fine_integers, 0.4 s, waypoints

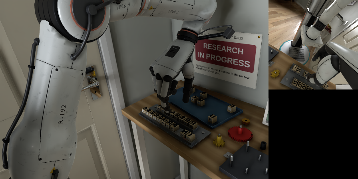R 469 -176 138, 2 0 -100, -83 55 -1, 37, tips 21 26 177, 22 107 178, 9 61 104, -14 57 93, -30 55 84. Camera -93 -308 494, 80 39 -45, 36 -92 -15
46874,-17600,13838,-14753,27513,-77,3712,2091,2579,17672,2150,10728,17837,888,6115,10412,-1388,5698,9350,-3002,5534,8450

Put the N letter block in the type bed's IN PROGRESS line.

50958,-8555,13874,-14774,27588,-13,3781,2097,2548,17674,2150,10731,17834,907,6187,10527,-1392,5707,9358,-2966,5509,8444
